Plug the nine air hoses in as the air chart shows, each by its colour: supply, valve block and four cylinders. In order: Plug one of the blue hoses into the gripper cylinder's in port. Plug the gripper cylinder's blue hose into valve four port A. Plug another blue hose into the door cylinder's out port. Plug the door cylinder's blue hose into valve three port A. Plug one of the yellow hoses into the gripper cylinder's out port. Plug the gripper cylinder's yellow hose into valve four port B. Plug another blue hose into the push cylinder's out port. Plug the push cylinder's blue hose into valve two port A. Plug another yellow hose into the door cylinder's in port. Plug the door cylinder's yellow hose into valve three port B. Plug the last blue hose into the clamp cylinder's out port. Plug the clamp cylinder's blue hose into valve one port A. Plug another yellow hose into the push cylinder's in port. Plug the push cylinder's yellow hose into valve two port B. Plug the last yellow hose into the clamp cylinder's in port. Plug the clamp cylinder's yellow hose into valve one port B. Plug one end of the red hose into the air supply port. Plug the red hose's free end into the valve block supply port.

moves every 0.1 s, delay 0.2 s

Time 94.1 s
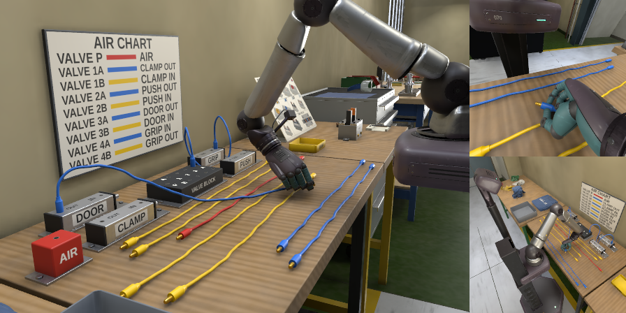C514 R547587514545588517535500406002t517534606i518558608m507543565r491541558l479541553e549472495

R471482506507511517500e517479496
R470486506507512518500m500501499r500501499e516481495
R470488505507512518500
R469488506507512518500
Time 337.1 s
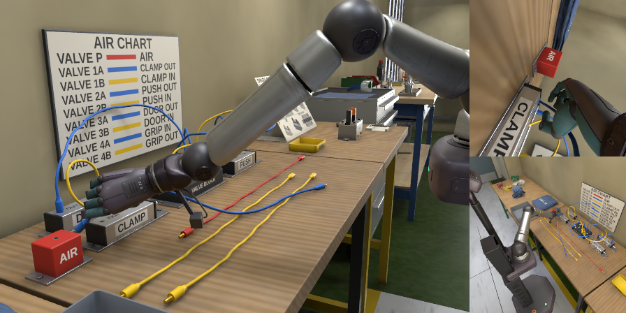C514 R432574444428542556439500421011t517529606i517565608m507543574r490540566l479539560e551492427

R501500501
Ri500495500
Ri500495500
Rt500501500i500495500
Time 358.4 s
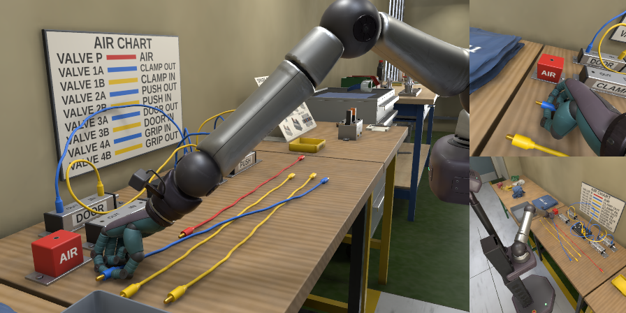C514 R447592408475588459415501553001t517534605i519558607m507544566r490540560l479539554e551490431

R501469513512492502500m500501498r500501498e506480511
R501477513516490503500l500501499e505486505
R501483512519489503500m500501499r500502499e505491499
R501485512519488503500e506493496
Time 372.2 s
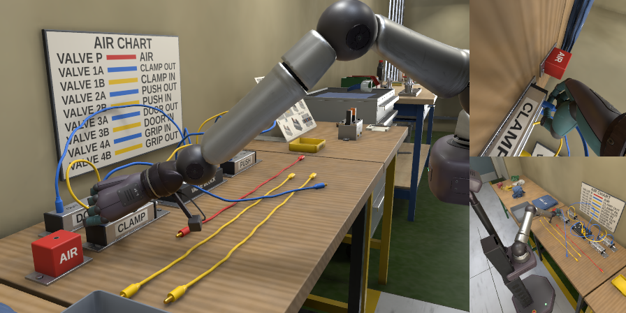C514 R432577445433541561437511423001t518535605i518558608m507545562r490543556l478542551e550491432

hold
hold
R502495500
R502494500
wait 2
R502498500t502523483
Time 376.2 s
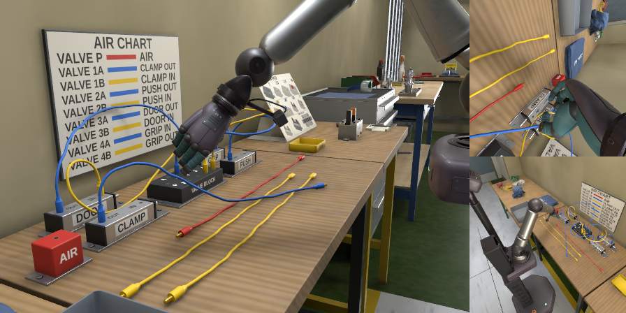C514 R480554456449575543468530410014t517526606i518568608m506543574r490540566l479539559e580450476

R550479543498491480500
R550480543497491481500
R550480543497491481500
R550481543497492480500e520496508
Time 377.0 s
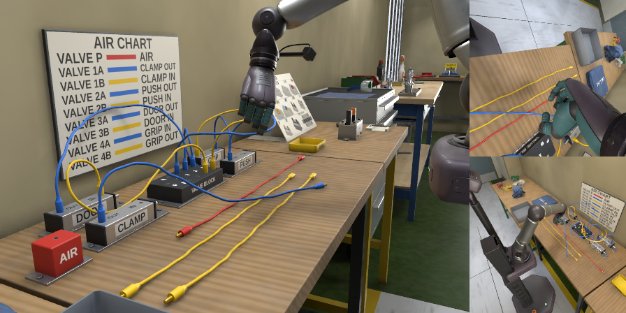C514 R516541484480593530504531405014t517526606i518568608m506543574r490540566l479539559e601445492

R551509542498492480500
R550516541498491481500
R547522540498491481500
R539534537498491481500
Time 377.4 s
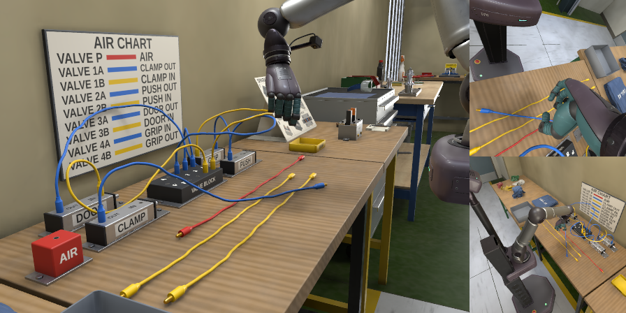C514 R534541499499597526521525406014t517526606i518568608m506543574r490540566l479539559e603447496

R528546534498491480500
R517556530498491480500
R510560525498491481500
R507558521498492483500
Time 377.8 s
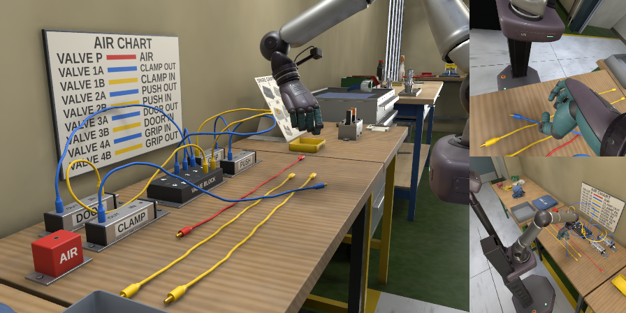C514 R549552512518595524536516408014t517526606i518568608m506543574r490540566l479539559e599454504

R505552518499493485500
R504540514499494488500
R503528509500495492500
R502515505500497496500
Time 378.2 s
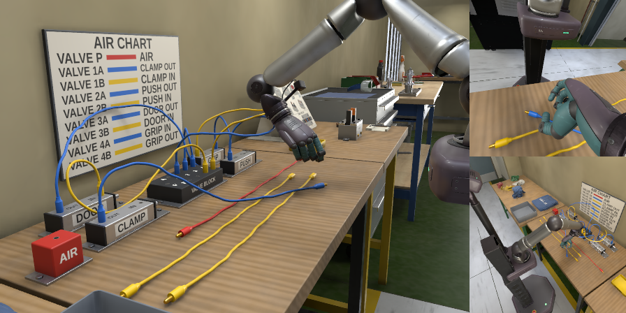C514 R552572520536590524547504412014t517526606i518568608m506543574r490540566l479539559e584471514

hold
hold
hold
hold
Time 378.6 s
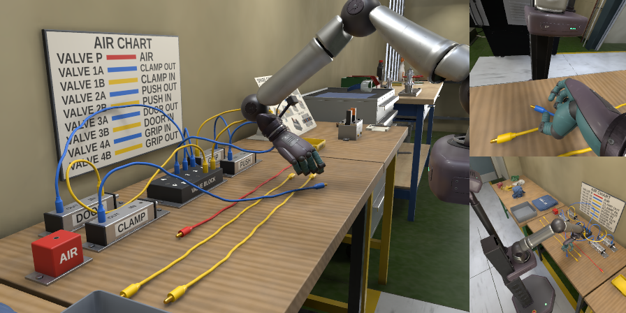C514 R553580523541587525551500414014t517526606i518568608m506543574r490540566l479539559e579479515

hold
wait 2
R504505499
R508511500
R512518500
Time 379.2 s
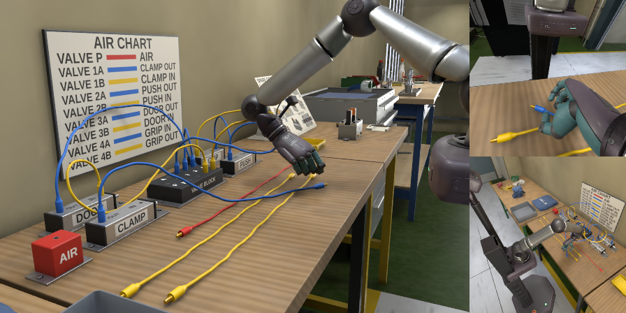C514 R553580522541588525551500414014t517526606i518568608m506543574r490540566l479539559e579479516

R513522501500501499500
R511522501
R508520501
R504516500
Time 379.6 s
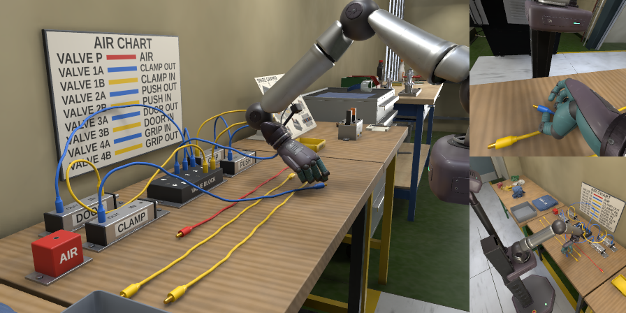C514 R557586523542587525551500414014t517526606i518568608m506543574r490540566l479539559e579481517

R502511499
R501506499
hold
hold
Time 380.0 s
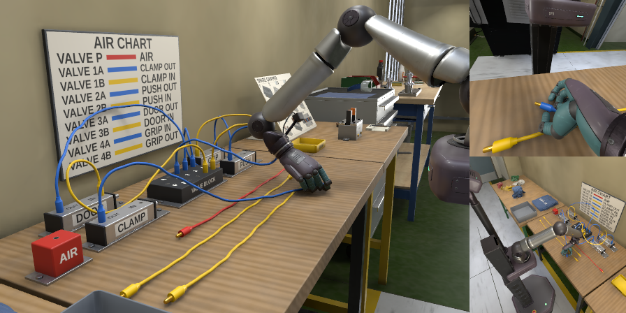C514 R558592523543587525551500414014t517526606i518568608m506543574r490540566l479539559e578485518

Rr499500501
hold
hold
R501500500499500500500
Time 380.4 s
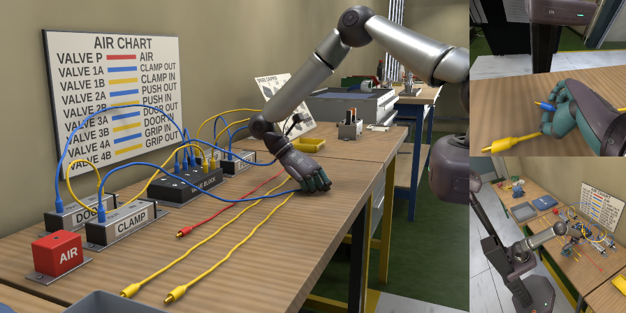C514 R558592523542587525551500414014t517526606i518568608m506543574r490540566l479539559e578485518

hold
hold
hold
Rr501500500
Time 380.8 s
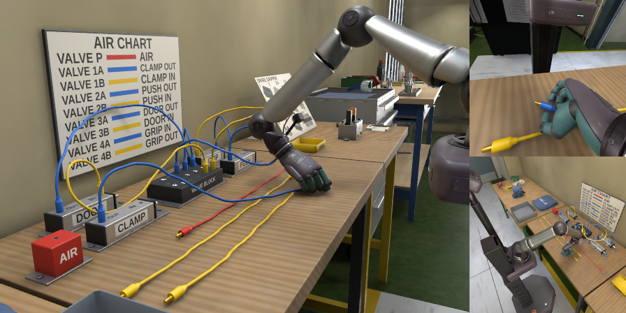C514 R558592523542587525551500414014t517526606i518568608m506543574r490540566l479539559e578485519

hold
hold
Rt500501500i500499500
Rt500505500i500495500
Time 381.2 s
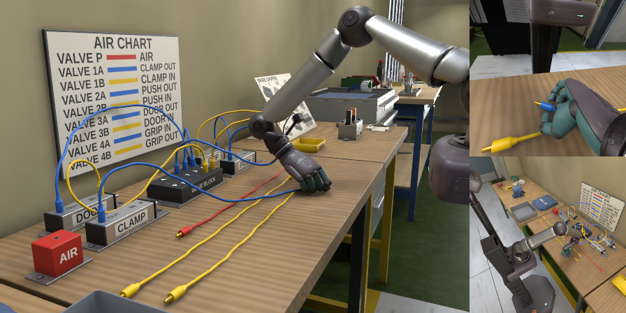C514 R558592523542587525551500414014t517526606i518568608m506543574r491540566l479539559e578485519

hold
R501501499i500495500
Ri501495500
Ri501495500
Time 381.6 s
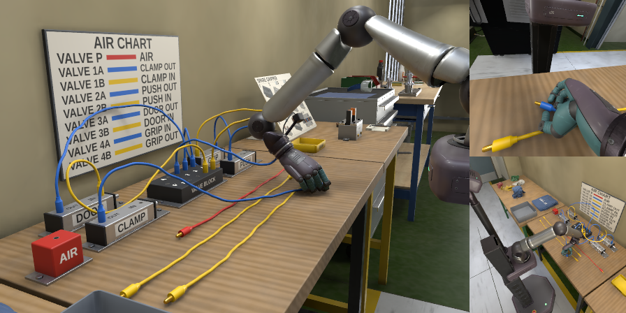C514 R558592523542587525551500414010t518528607i518564608m506543574r491540566l479539559e578485519

Rt500499500i501495500
Ri500495500
Ri500495500
Ri500495500
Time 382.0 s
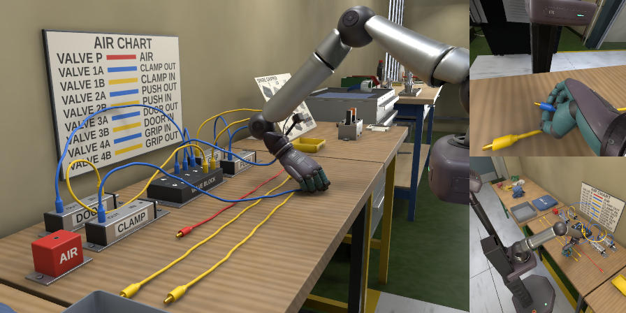C514 R558592523542587525551500414007t518528607i519559608m506543574r491540566l479539559e578485519

Rt499502499i500499499
Rt500509496i502493495m500501498r499500498l500501499
Rt501516493i503487491m501500497r499500497l501500497
Rt501518491i503484489m501500497r500500497l501500497
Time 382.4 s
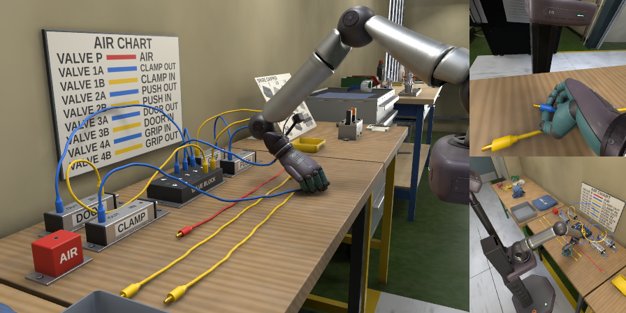C514 R558592523542587525551500414006t518529607i519556608m506543574r491540566l479539559e578485519

Rt501517491m500500497r500500497l501500497
Ri504483490m500500497r500500497
Rt500517491i503482489m500500497r500500497l500500498
Rm500500497r500500497l500500498
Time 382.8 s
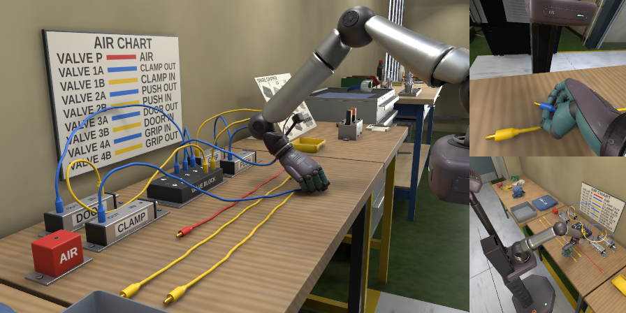C514 R558592523542587524551500414002t519533607i519556608m506544569r490540561l479539555e578485519

hold
R501493499t500517490m500500497r500501498l500501498
R502481498
R500466494
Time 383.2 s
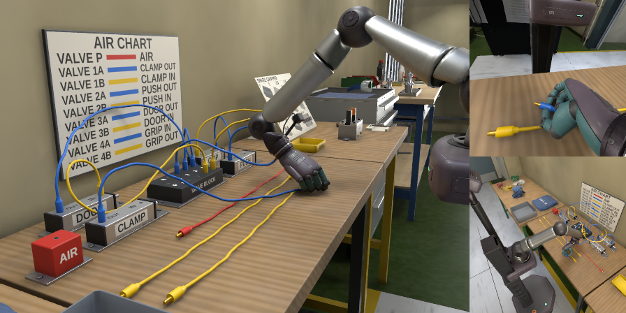C514 R558592523542587524551500414002t519533607i519556609m506544566r490540559l479540553e578485519

R496454490500500501500i504481488m500501498r500501499l500501499
R491454486502503505500
R489462484503508510500
R487473483504511515500i504481487m500501499r499501499l500501499
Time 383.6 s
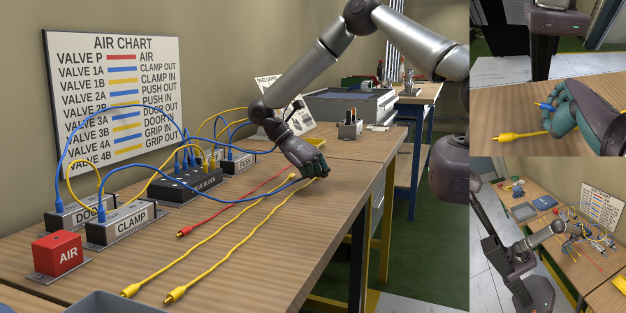C514 R557580521541588524551500414002t519533607i518556609m506544564r490541557l478541552e581478516

R485481482505513517500
R483485481505513518500
R482487480505513518500
R481487480505513519500
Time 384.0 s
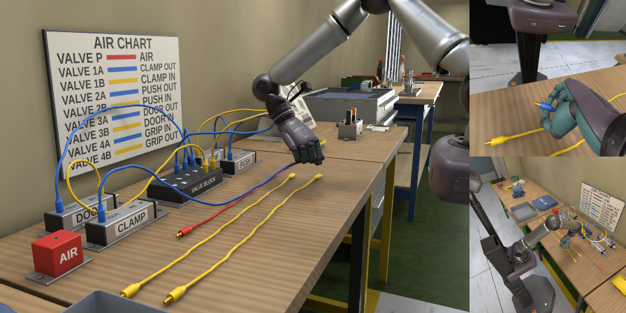C514 R551571514529592525538513408003t519533607i519556609m506545562r490542556l478542551e588466512

R481488480505513519500
R481488480505513519500
R481489480505513518500
R480489481505513518500
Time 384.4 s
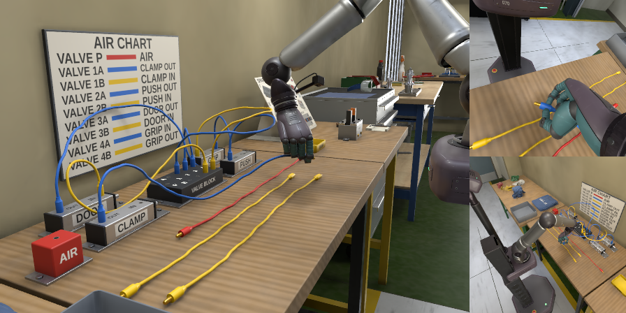C514 R543566507510595529516527405003t519533607i519556609m506545562r490542556l478542551e597455506

R479490482505513518500
R478492483505513519500
R476494484505513519500
R474496486505513519500
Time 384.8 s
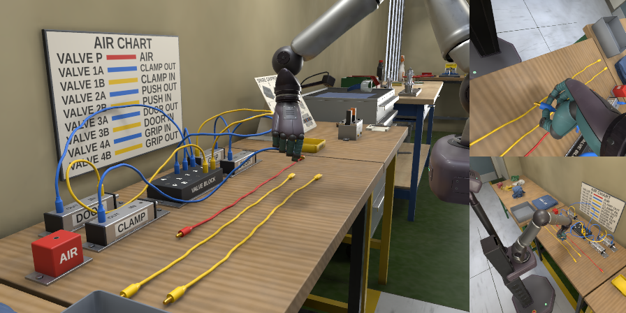C514 R535563501496594534497534406003t519533607i519556609m506545562r490542556l478542551e601450501

R473497487505512518500
R472499488506512518500
R472500489506513518500
R471501490505513519500
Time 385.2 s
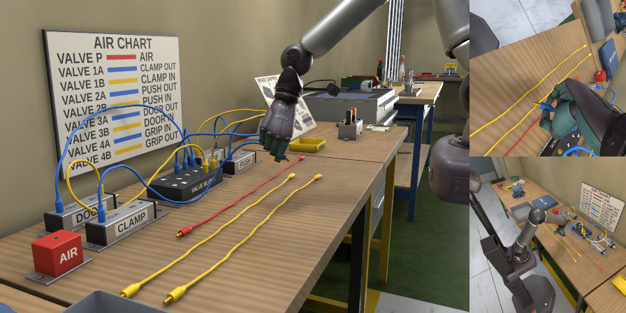C514 R525562497482589542474537411003t519533607i519556609m506545562r490542556l478542551e604446496

R471501490505513519500
R471501491505513519500
R470502490506513518500
R470502490506513518500
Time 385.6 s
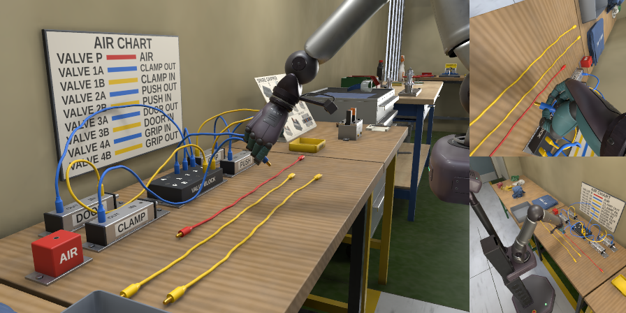C514 R514562494471581551452534419003t519533607i519556609m506545562r490542556l478542551e601445491

R470502490506513518500
R470501491506513519500
R470502492506512519500e466511468
R470502495506513518500e465515474
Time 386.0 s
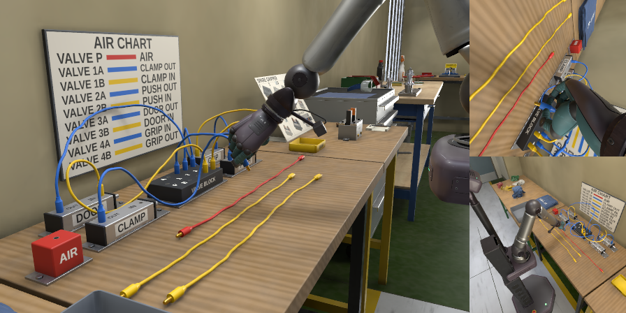C514 R503563491464570562433527431003t519533607i519556609m506545562r490542556l478542551e591445480

R469504499506513518500e464520479
R464505507506512516500e462525486
R456508517505510515500
R451509528505509513500
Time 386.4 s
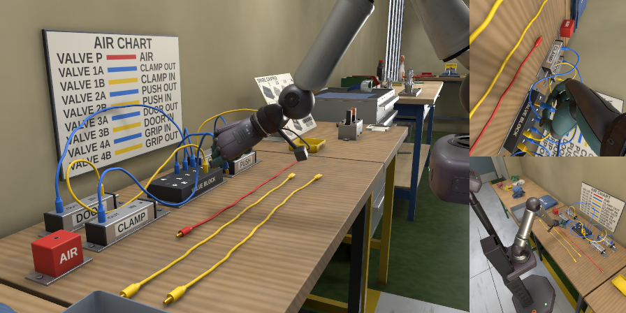C514 R489564490460555573417513445003t519533607i519556609m506545562r490542556l478542551e575452468

R450510536504509512500
R452509540504507510500
R454508543503505508500
R459507543502503505500
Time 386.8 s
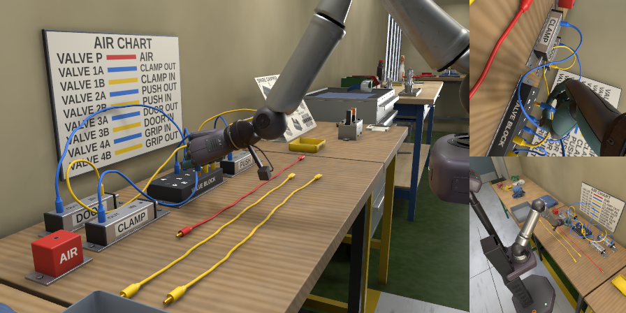C514 R474566500462547580411504455003t519533607i519556609m506545562r490542556l478542551e565461469

R464505542
R472503535e490523521
R479501527e494518518
R488500517e497512513
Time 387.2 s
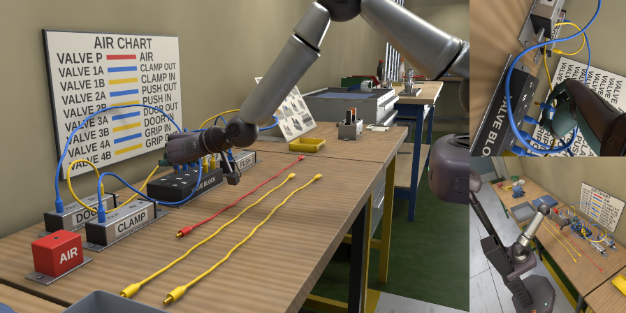C514 R459569514462543582409500458003t519533607i519556609m506545562r490542556l478542551e557473473

R494499509e498506506
R499499503e499503503
Re499501501
hold
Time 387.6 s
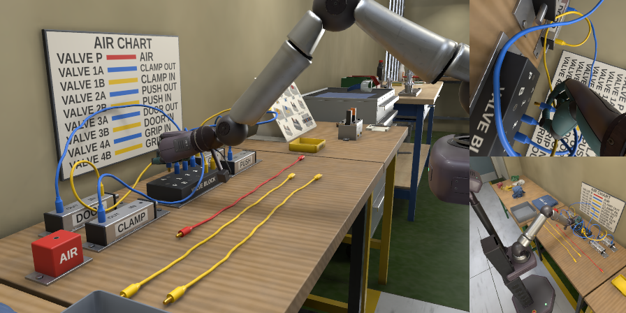C514 R454569520462543582409500458003t519533607i519556609m506545562r490542556l478542551e556477478

hold
hold
hold
hold
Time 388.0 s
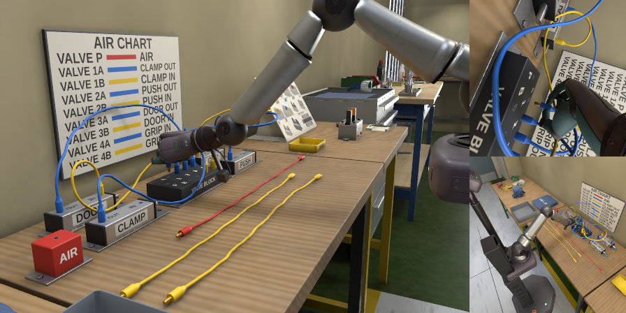C514 R454569520462543582409500458003t519533607i519556609m506545562r490542556l478542551e556477478

hold
R501500501499500500500
R500502501
R500505501498500499500
R500506500498500499500
R500505501498500499500
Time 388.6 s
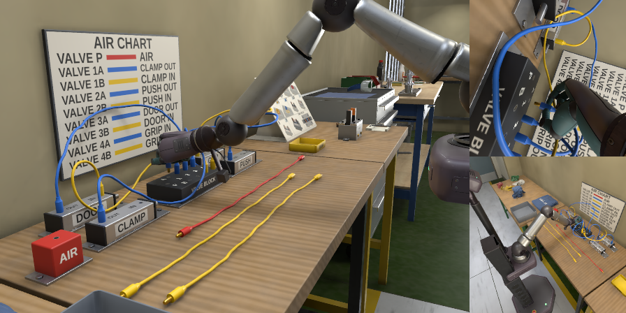C514 R454570520462543582409500458003t519533607i519556609m506545562r490542556l478542551e556477479

R500505501
R501504501
R501503500
R501502500
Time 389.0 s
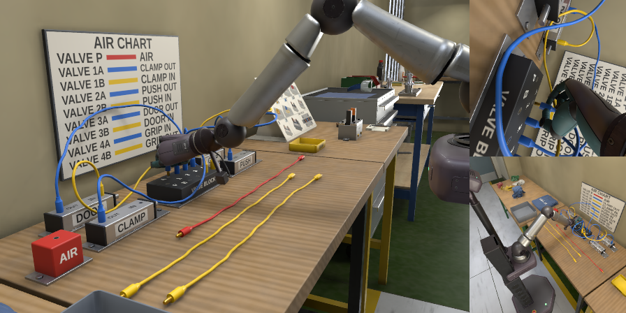C514 R454572520463546581409500458003t519533607i519556609m506545562r490542556l478542551e555479479

R501502500
R501502501
R501502501
R501503501
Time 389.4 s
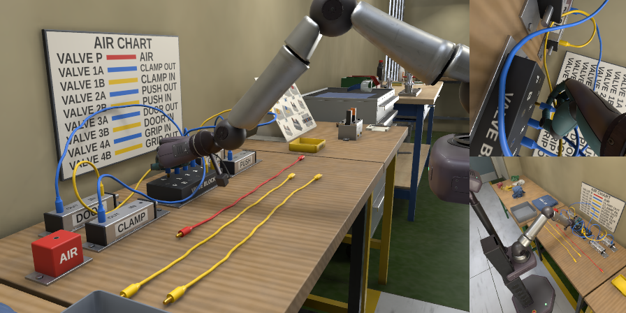C514 R454573520463546581409500458003t519533607i519556609m506545562r490542556l478542551e554480479

R501504501
R501505501
R501499500
hold
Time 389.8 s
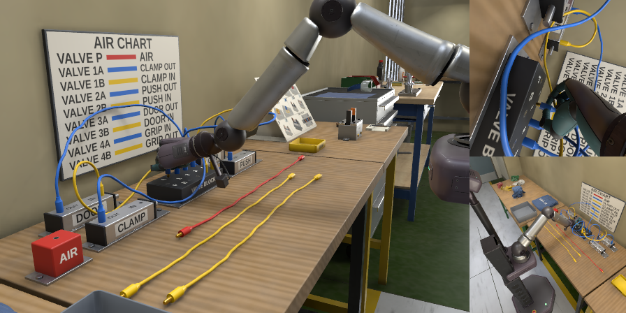C514 R454574520463545581409500458003t518533607i519556609m506545562r490542556l478542551e554480479

hold
R501499501
hold
hold
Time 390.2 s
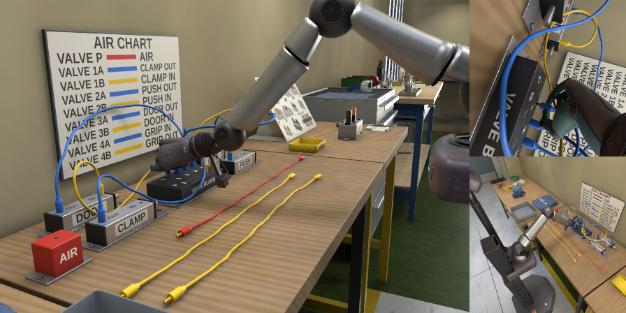C514 R454574520463546581409500458003t518533607i519556609m506545562r490542556l478542551e554480479

hold
R503503501
R504506502t503525483i506475480m500500501r500501500
R505509502t503527481i506473478
R505512502i507473477
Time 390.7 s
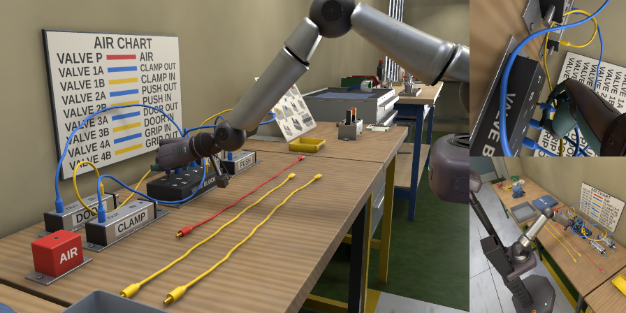C514 R454574520463545581409500458003t518533607i519556609m506545562r490542556l478542551e554480479

R505513502t503527481
R506514502i507472477
R506516503
R506518503500500498500
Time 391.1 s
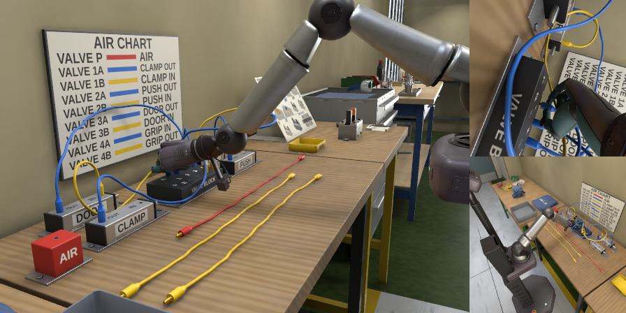C514 R454576521462545581409499458002t518534606i518557609m506545563r490543556l478542551e554481480

R505518502
hold
R504509502
R502505501
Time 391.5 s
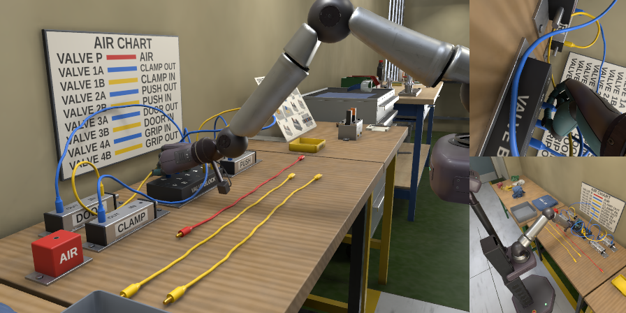C514 R454577521462545581409499458002t516535606i518558609m506545563r490543556l478542551e553483480

R501502501
R500499501
hold
hold
